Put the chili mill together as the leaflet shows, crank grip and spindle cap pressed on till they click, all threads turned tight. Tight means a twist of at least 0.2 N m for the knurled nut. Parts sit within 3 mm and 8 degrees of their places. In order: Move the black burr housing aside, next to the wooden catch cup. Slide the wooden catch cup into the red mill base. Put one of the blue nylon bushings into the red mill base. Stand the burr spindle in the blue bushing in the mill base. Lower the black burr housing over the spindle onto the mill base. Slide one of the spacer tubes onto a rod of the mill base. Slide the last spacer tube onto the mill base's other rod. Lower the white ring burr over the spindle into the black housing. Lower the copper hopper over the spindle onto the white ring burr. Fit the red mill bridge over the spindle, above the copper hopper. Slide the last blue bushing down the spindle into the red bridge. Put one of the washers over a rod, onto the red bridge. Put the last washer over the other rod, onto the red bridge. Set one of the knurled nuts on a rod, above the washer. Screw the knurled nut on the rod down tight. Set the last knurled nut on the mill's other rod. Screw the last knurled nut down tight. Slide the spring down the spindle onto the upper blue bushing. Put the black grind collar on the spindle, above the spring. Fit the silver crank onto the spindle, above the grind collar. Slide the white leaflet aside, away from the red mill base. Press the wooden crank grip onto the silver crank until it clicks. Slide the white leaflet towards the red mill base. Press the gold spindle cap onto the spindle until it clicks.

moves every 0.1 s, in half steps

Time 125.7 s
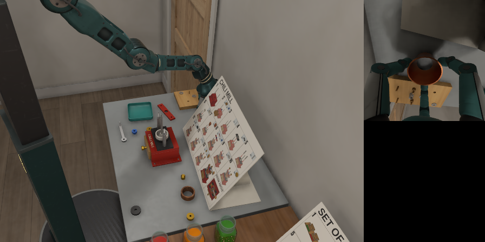C542 R539744543500600500400500507063t500461652i536521652m466520652e467661515

R492464535504496505500
R485456557508494510500
R477444575509490514500
R466434581509486518500
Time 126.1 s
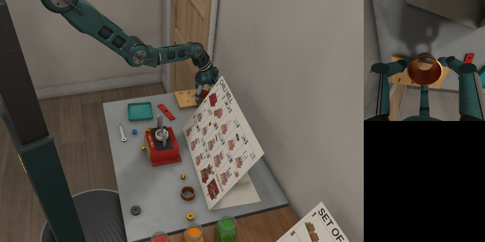C542 R534733556492600505400492500063t500461652i536521652m466520652e466660518

R455422574508482521500
R447414558504480522500
R438412517496480523500
R434418473487484522500
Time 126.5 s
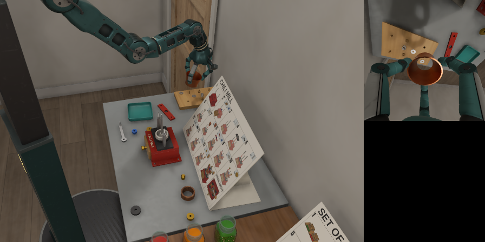C542 R522715564476597503404477487063t500461652i536521652m466520652e465659522

R437442430479494518500
R445466403473506512500
R445484388471516507500
R445492388470522500500
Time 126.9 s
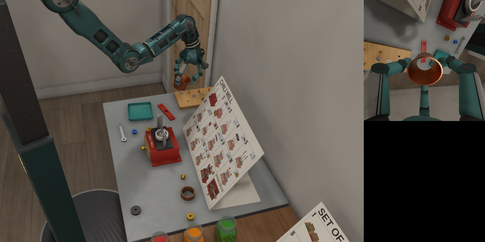C542 R510708544470594487405469497063t500461652i536521652m466520652e459666517

R438494391472528493500
R432490393475532484500
R434474397481540471500
R443456400487544460500
